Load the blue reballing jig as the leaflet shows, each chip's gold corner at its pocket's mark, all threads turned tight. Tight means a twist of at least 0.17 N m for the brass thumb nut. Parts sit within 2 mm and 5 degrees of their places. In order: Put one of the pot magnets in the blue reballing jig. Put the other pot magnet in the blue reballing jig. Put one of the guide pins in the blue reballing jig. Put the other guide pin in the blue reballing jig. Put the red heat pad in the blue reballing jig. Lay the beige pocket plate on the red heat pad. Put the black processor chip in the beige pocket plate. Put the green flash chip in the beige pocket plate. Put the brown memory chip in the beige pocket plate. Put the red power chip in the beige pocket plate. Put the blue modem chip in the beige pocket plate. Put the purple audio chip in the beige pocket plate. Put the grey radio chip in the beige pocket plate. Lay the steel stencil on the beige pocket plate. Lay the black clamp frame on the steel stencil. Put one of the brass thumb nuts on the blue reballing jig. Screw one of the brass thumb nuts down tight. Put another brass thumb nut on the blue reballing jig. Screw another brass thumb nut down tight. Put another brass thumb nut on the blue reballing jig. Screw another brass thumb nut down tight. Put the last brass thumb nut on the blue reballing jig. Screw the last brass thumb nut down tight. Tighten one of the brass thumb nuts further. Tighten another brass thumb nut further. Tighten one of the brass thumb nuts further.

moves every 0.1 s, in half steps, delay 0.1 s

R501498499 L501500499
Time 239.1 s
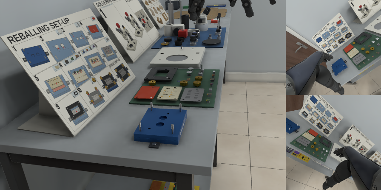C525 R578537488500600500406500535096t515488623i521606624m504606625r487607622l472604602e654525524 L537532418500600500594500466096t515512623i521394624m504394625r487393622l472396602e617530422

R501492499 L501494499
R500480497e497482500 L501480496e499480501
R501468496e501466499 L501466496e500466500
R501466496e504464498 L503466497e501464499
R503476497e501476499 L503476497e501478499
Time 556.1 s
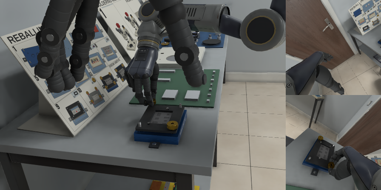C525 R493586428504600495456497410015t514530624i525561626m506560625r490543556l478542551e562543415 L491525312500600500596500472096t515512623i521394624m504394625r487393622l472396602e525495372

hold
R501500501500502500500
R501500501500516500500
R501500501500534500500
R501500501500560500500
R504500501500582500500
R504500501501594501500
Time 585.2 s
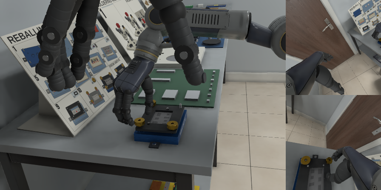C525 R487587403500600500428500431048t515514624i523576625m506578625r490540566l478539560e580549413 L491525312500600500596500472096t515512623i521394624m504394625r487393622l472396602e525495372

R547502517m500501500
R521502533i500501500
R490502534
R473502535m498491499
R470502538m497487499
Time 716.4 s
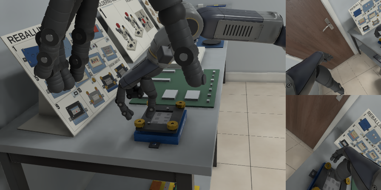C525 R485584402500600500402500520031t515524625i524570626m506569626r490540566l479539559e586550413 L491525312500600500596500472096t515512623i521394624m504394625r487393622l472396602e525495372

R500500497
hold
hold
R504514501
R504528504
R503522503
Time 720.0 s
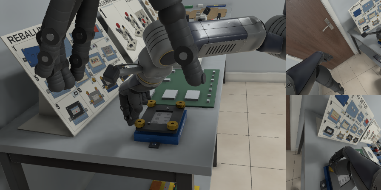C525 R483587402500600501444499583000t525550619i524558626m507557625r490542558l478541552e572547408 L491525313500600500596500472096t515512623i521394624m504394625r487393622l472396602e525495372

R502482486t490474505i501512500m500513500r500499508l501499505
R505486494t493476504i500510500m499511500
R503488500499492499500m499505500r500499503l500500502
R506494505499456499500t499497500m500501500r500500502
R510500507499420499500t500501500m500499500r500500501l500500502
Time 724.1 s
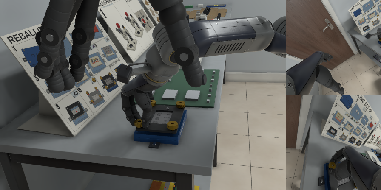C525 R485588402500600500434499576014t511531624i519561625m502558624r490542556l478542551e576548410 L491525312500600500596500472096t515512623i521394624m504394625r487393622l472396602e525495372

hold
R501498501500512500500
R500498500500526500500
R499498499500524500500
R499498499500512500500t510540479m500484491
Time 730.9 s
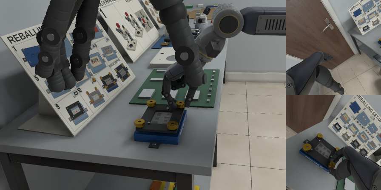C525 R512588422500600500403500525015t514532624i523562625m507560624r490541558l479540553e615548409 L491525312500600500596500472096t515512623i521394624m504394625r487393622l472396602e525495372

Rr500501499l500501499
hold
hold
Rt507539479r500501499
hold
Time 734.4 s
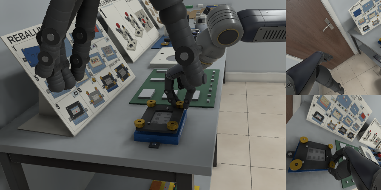C525 R513588422500600500429500571015t515532624i523562625m507560624r489543556l478541551e609549411 L491525312500600500596500472096t515512623i521394624m504394625r487393622l472396602e525495372

R499498499500516500500
hold
hold
Rt505530487i499484494m498487493
Rt501511497i500494498m499495498
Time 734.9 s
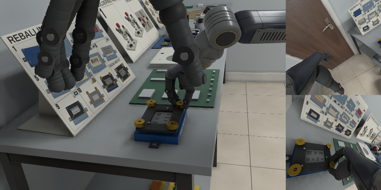C525 R513588422500600500436500577015t515532624i523562625m507560624r489543556l478541551e608549412 L491525312500600500596500472096t515512623i521394624m504394625r487393622l472396602e525495372

Rt500499500i500501500m501501500
Rt500498500i499502500m501503500
R501498499t500498500i499503500m501503500
Rt500497499i499504500m500504500
Rt501495500i500506501m500506501r500498503l500499501
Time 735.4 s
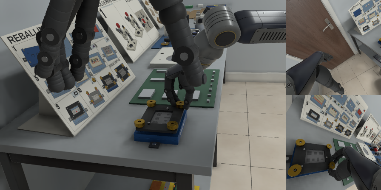C525 R512588422499600500436500577021t514528624i523565625m507564624r489543556l478541551e607549412 L491525312500600500596500472096t515512623i521394624m504394625r487393622l472396602e525495372

Ri501503500r500499503l501498505
R503500500500494500500t501498501r500498507l500499504
R501500499500462500500r500500504l501499503
R501500499500428500500r500500504l500500502
R501498501500414500500r500500502
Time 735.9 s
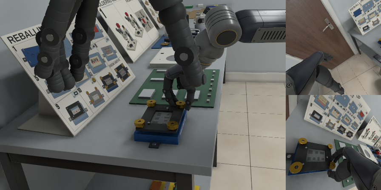C525 R512588422500600500422500563030t515524624i524568625m507569625r490541562l478540556e612548410 L491525312500600500596500472096t515512623i521394624m504394625r487393622l472396602e525495372

R501498501500416500500i500501501r500500502l500500502
R500500500500418500500r500500502
R500500500500418500500l501500502
R501500499500418500500r500499501
R501500499499412501500
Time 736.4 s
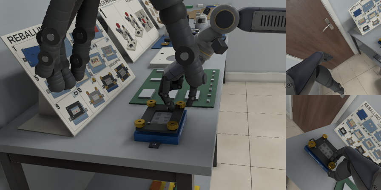C525 R512588422501600500401501490030t515524625i524569626m507569625r490541565l478539558e610549409 L491525312500600500596500472096t515512623i521394624m504394625r487393622l472396602e525495372

R501500499499414501500r500499501l500500501
R501500499499446501500
Ri500500499
hold
hold
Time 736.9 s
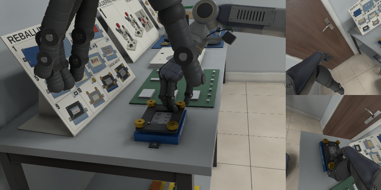C525 R512588422500600499417499445030t515524625i524569625m507569625r490540566l478539560e601550410 L491525312500600500596500472096t515512623i521394624m504394625r487393622l472396602e525495372

R501498499
Rt500506500i500497501m500495500
R500500500
Ri500496500m500495500
R501500501t500500499i500494500m500495500
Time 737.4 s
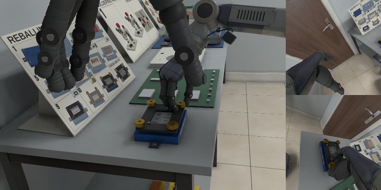C525 R512588422500600499417500445025t515527625i524567626m507565625r490540566l478539560e601550410 L491525312500600500596500472096t515512623i521394624m504394625r487393622l472396602e525495372

R501500501501502499500i500494499m500495500
R501500499501504499500t500499500i500497500m500495500
R501500499501510501500t500507499i499496499m499497499
R503500500501518501500t502524492i498489496m499490495r500500497l501500498
R503500500500530500500t505539483i497482493m499484491
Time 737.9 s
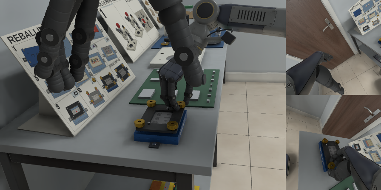C525 R512588422500600500414500448020t515527624i524562625m507560625r490540566l478539560e602550410 L491525312500600500596500472096t515512623i521394624m504394625r487393622l472396602e525495372

R503500500500544500500t506539482i497481492m499482490l501500497
R501498499500540500500t508538482i497481492r500500497l501500497
R501498499500522500500t511538481i497480491m497480489
Rt514537481r500500497l501500498
Rr500500497l500500498
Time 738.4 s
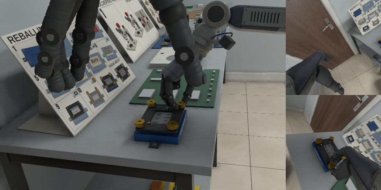C525 R512588423500600500403500475012t508533622i526559624m510560625r490540562l479539555e609549409 L491525312500600500596500472096t515512623i521394624m504394625r487393622l472396602e525495372

hold
R504498496500506500500t517536481m494480489r500501497l500500498
R504498496500518500500
R504498496500520500500
Rt518536481i493480491m497484491r500501498l500501499
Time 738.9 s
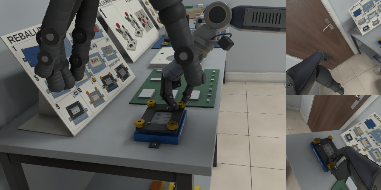C525 R512588423500600500402500482009t508534622i527559624m508557623r490540558l479540553e610549409 L491525312500600500596500472096t515512623i521394624m504394625r487393622l472396602e525495372

hold
Rt520536480i492479490r500501499l500501499
hold
Rt516532484i495479491m499488493r500501500l500501499
Rt504513495i505488496m500502501l500501500
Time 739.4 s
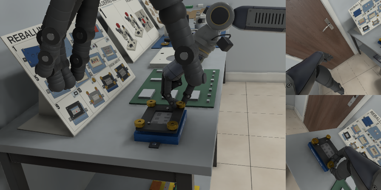C525 R512588424499600500401500487004t513535622i517562625m505546618r490541557l478541551e611548409 L491525313500600500596500472096t515512623i521394624m504394625r487393622l472396602e525495372

Rt495499500i508498500m501511506r500499500l500500501
Rt495497500i504500500m501512506r500499500l500499501
Rt497497500i503501500m501510504
Rt499496499i502502499m501508501
Rt504493501i500507500m500510501r500500503l501499502
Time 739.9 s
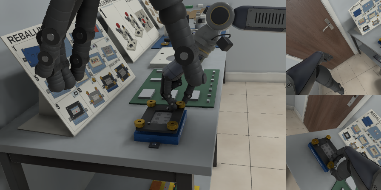C525 R512588423500600500401500487015t507531622i526563625m506559624r490541557l478540552e611548409 L491525312500600500596500472096t515512623i521394624m504394625r487393622l472396602e525495372

Rt507492502i498506500m500511501r500499504l501498503
Rt509493503m500511502l501499505
Rt504498501m500503501r500500505
R501498499500498500500t501501500i499500500r500500504
R503500497500468500500r500501503l500500502
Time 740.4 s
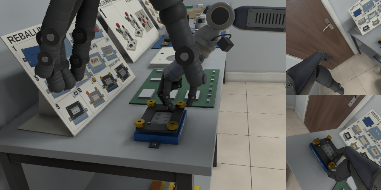C525 R512588422500600500401500486033t515523624i525569625m506571625r490540562l479539557e611548409 L491525312500600500596500472096t515512623i521394624m504394625r487393622l472396602e525495372

R503500494500432500500r500500502l500500502
R503498494500438500500t500501500r500500502
R500498497500470500500
hold
hold
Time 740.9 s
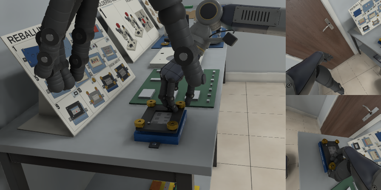C525 R512588422500600500413500450030t515524624i524569625m506570625r490540566l478539559e603550410 L491525312500600500596500472096t515512623i521394624m504394625r487393622l472396602e525495372

hold
R503500500
R503500500t500504500i500496500m500495500
R503500500
R503500500500502500500t500504500i500496500m500495500
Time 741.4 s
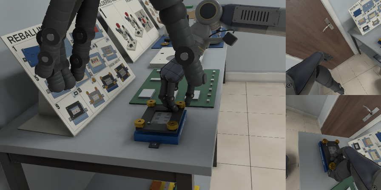C525 R512588422500600500413500450026t515526624i524568625m506567625r490540566l479539559e603550410 L491525312500600500596500472096t515512623i521394624m504394625r487393622l472396602e525495372

R503500500t500499500i500496500m500495500
R503500500500502500500t500498500i500496500m500495500
R503500500500504500500i500496500m500495500
R503500500500506500500i500496500m500501500
R503500500500514500500i500496500
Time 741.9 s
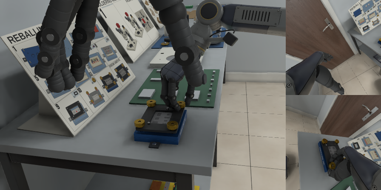C525 R512588422500600500412500453022t515526624i524562625m506562626r490540566l478539559e604550409 L491525312500600500596500472096t515512623i521394624m504394625r487393622l472396602e525495372

R503502500500526500500i500495500
R501500501500542500500t501512497i499495498m500493497r500500499
R501500501500544500500t503528491i497488495m499484494r500500497l500501498
R501500501501528501500t505540481i496482491m499478489l501500497
R501500501t505538481i496481491m498478489r500500497l501501497
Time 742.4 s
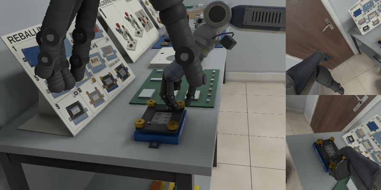C525 R512588421500600499402500480015t515530623i524558625m507562625r491540564l478540558e611548409 L491525312500600500596500472096t515512623i521394624m504394625r487393622l472396602e525495372

Rt506538481m497477488r500500497l501501498
Rl500500498
Rt506539480r499500497l500500498
R500500503500506500500i497482492m495476488l500500498
R502500504500518500500r500501497l500501498
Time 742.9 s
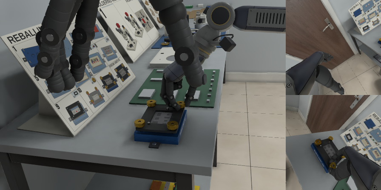C525 R512588421500600500402500482014t514531623i523558624m509562625r490540560l479540554e612548409 L491525312500600500596500472096t515512623i521394624m504394625r487393622l472396602e525495372

R502500504500520500500
R500500506500512500500i496484493r500501498l500501498
hold
hold
Rt510538480r500501499
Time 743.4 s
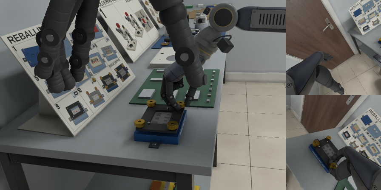C525 R512588421500600499400500492013t512531623i524556624m505563625r490541557l478541552e613548409 L491525312500600500596500472096t515512623i521394624m504394625r487393622l472396602e525495372

R502500507503506500500
R502500507503518500500
R500500506500524500500r499501499
R500500506500516500500
R502500507
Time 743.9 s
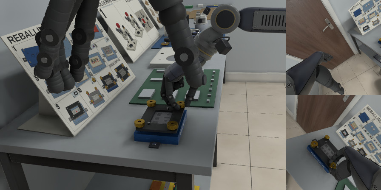C525 R512588421500600500400500503013t513531623i524556624m505563625r490542556l478541551e614548409 L491525312500600500596500472096t515512623i521394624m504394625r487393622l472396602e525495372

hold
hold
R502500507500514500500
R502500507500526500500
R502500507501520499500
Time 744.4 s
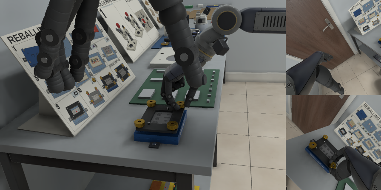C525 R512588421499600500401499512013t513531623i524556624m505563625r489542556l478541551e615547409 L491525312500600500596500472096t515512623i521394624m504394625r487393622l472396602e525495372

hold
Rt510538480m500474486r500501500l500500499
hold
R502500507500504500500
R502500507500516500500
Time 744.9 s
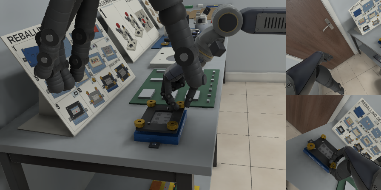C525 R512588421500600500401500515013t513531623i524556624m504563625r490543556l478541551e615547409 L491525312500600500596500472096t515512623i521394624m504394625r487393622l472396602e525495372

R502500507500524500500
R502500504500518500500
hold
hold
R502500504501512499500
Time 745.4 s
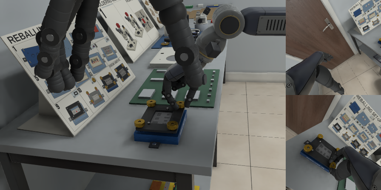C525 R512588421500600499403500526012t512532623i524557624m504561625r490543556l478541551e615547409 L491525312500600500596500472096t515512623i521394624m504394625r487393622l472396602e525495372

R500500503501520499500
R500500503500516500500t512538480i496483492
hold
hold
hold
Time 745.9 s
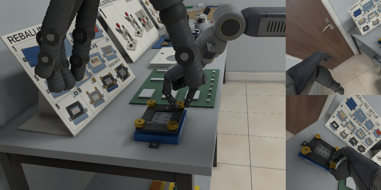C525 R512588421500600500406500534011t512532623i526555624m504561625r490543556l478541551e615547409 L491525312500600500596500472096t515512623i521394624m504394625r487393622l472396602e525495372

Rt510529488i495487495m501482491
Rt503511497i498496498m501493497
Rt500499500i500501500m500501500
Rt500498500i500502500m501502500
R501500501t501497500i500503500m500503500
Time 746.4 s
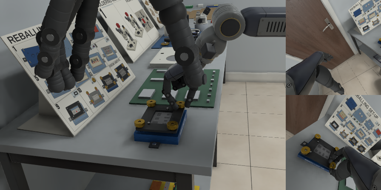C525 R512588422500600500406500535016t511529623i527557624m504562625r490543556l478541551e615548409 L491525312500600500596500472096t515512623i521394624m504394625r487393622l472396602e525495372

Rt501497500i500504500m500504500
Rt502494500i499511500m501509500r500498503l501499503
Rt503496501i499512501m501509501r500499503
Ri498508501m502509500r500498506l501498506
Rt502500501i498502501m502506501r500499503l500499503
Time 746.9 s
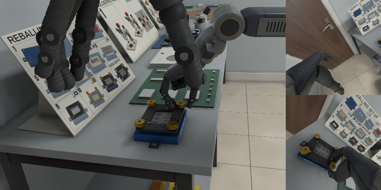C525 R512588422500600500406500535032t514524624i526570625m505571625r490542559l478540554e615548409 L491525312500600500596500472096t515512623i521394624m504394625r487393622l472396602e525495372

R501500499500494500500m503504500r500500502
R501500499500466500500i498499500m501498500r500500502l500500502
R504502498501436499500m500496500
R504502498500420500500r500500502
R501502499500416500500m500497500r500500502l501500502
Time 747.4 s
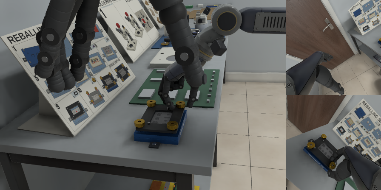C525 R512588422500600500400500496031t515524624i523569625m506571625r490541563l478539558e613548409 L491525312500600500596500472096t515512623i521394624m504394625r487393622l472396602e525495372

R501500499500422500500m500499500r500500502
R501500499500452500500i501500500
Rm500499500r500499501l500500501
Rr500499501
hold
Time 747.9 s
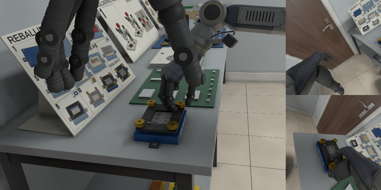C525 R512588422500600500408500460030t515524624i524569625m507569625r490540566l478539560e606549409 L491525312500600500596500472096t515512623i521394624m504394625r487393622l472396602e525495372

hold
Ri500501501
Rt500504500i500497500m500496500
Rt500505500i500496500m500495500
Rt500505500i500494500m500495500
R503500500500502500500t501500500i500495500m500495500
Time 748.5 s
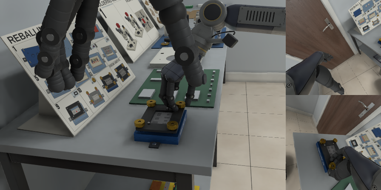C525 R512588422500600500408500460023t515527625i524565625m507565625r490540566l478539560e606549409 L491525312500600500596500472096t515512623i521394624m504394625r487393622l472396602e525495372

Rt500499500i500495500m500495500
R501500499500502500500i500494500m500499500
R501500499500506500500i500494500
R503500500500514500500t500502500i500499500m500499500
R503502500500522500500t502519495i498492497m499491497r500500499l501500499
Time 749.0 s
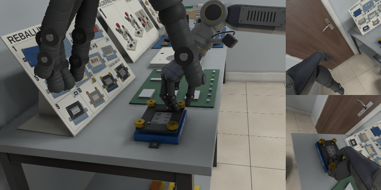C525 R512588421500600500406500466021t515526625i524560626m507563626r490540566l478539560e608549409 L491525312500600500596500472096t515512623i521394624m504394625r487393622l472396602e525495372

R501502501500538500500t504534487i497485493m499483493r500500497l501500497
R501500501500548500500t505543478i496479489m498478488
R500500503501532501500t505540479i496480490r500500497
R500500503500512500500t505540480m497477488r500500497l501500497
Rt505541479i496481492
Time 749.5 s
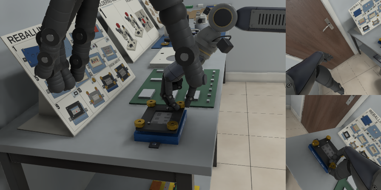C525 R512588421500600500400500492014t515530624i520558624m510561625r490540562l479539556e613548409 L491525312500600500596500472096t515512623i521394624m504394625r487393622l472396602e525495372

Rr500500497
Ri501480491r500501497l500500498
hold
R503500508503508500500
R503500508503520500500t503540479i502479490r500501498l500501498
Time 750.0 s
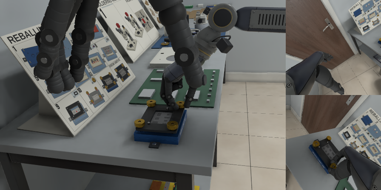C525 R512588420500600500400500494014t516531624i517558624m505560625r490541558l479539553e613548409 L491525312500600500596500472096t515512623i521394624m504394625r487393622l472396602e525495372

R505498510500522500500
Ri500481491
Ri497491496m500476487r500501499l500501499
hold
R502500516t505537482i500490496
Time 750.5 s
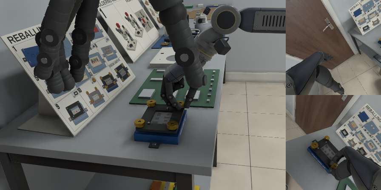C525 R512588420500600499400500502010t514532623i521551622m504562625r490542557l478541551e614548409 L491525312500600500596500472096t515512623i521394624m504394625r487393622l472396602e525495372

Rt501519494i499496498m501488495
Rt499500500i498500500m501500500r500499500l500499500
Rt499498500i499502500m500501500
Rt499497500i498503500m500502500
R502500513503502500500t499497499i498504500m500503500
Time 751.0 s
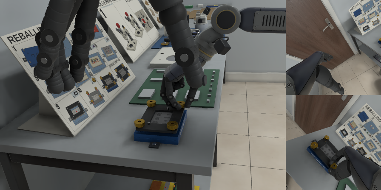C525 R512588420500600499400500503014t514530624i522553623m504564625r490541556l478540551e614548409 L491525312500600500596500472096t515512623i521394624m504394625r487393622l472396602e525495372

Rt500493500i500511501m500507500r500499502l500500502
Rt501495500i501515502m501508500r500499506l501499503
Rt501497501i502517502m502507500r500500505l501499506
Ri502511501m501502500r500500503
Rt501500501i502503501m502501501r500500502
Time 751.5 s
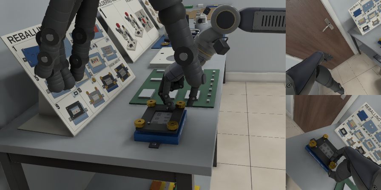C525 R512588422500600500400500503032t514524624i522570625m506572625r491540561l479539556e614548409 L491525313500600500596500472096t515512623i521394624m504394625r487393622l472396602e525495372

Rr500500502l500500502
Ri501497500m501499500l500500502
Rr500500502
Ri500498500r500500502
Rm500499500l500500501
R500490500r499500502
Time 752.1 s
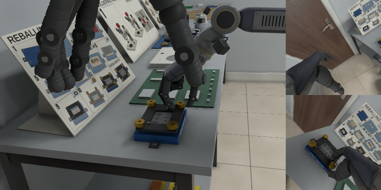C525 R512588422500600500400500503032t515524625i524570625m507571625r491540565l479539559e614548409 L491525312500600500596500472096t515512623i521394624m504394625r487393622l472396602e525495372

R499476499i499499500m500498500
R481470485500504500500r500500501
R459476465500508500500
R435484447500512500500
R417492433500514500500
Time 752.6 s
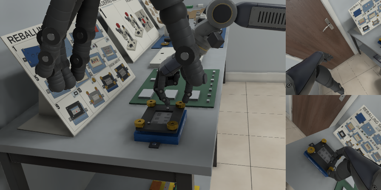C525 R506583417500600500400500507030t515524625i523569625m507569625r490540566l478539560e605550411 L492525312500600500596500472096t515512623i521394624m504394625r487393622l472396602e525495372

R416498432500514500500
R427500440500514500500
R446502455500510503500
R468508473500506503500
R485508486
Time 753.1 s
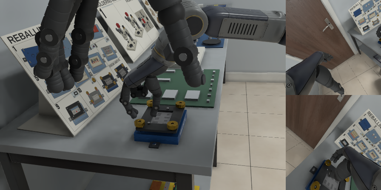C525 R486583402500600500402500519030t515524625i523569625m507569625r490540566l478539560e587550413 L491525312500600500596500472096t515512623i521394624m504394625r487393622l472396602e525495372

hold
R500500500500500500500
hold
hold
R503508500
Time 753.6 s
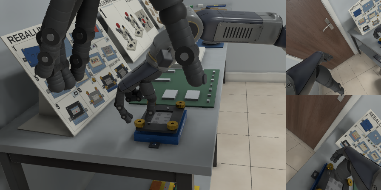C525 R485584401500600500402500520030t515524625i523569625m507569625r490540566l478539560e586550413 L491525312500600500596500472096t515512623i521394624m504394625r487393622l472396602e525495372

R503522500
R501524501
hold
hold
R503500500
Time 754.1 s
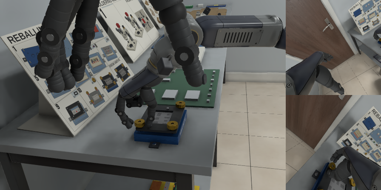C525 R485588401500600500402500520030t515524625i523569625m507569625r490540566l478539560e587550413 L491525312500600500596500472096t515512623i521394624m504394625r487393622l472396602e525495372

hold
Rt500506500i500495500m500495500
R504500498
R504500498500502500500t500506500i500495500m500495500
Rt500506500i500495500m500495500
